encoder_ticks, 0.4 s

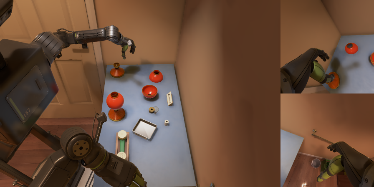R joints 77 41 -58 115 -125 99 -120, 498 -154 389, 0 0 -100, 100 0 0, 96, tips 15 -12 123, 21 106 124, 4 106 125, -13 107 122, -28 104 102. L joints -43 48 52 116 31 -84 59, 243 622 214, -1 1 -100, -35 -94 -1, 56, tips 15 -11 124, 24 -82 125, 6 -83 126, -10 -40 64, -22 -39 59. Torso joints 438. Base. Camera 609 -373 1054, -18 63 -75, 96 29 1
2922,2516,1383,3351,627,3173,684,96,15,-12,123,21,106,124,4,106,125,-13,107,122,-28,104,102,1561,2592,2639,3370,2397,1091,2715,56,15,-11,124,24,-82,125,6,-83,126,-10,-40,64,-22,-39,59,438,0,0,2048

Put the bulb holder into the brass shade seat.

2923,2516,1384,3350,628,3173,684,96,15,-12,123,21,106,124,4,106,125,-13,107,122,-28,104,102,1681,2732,2446,3394,2413,1040,2835,56,15,-11,124,24,-82,125,6,-82,126,-10,-40,66,-21,-39,59,437,0,0,2048
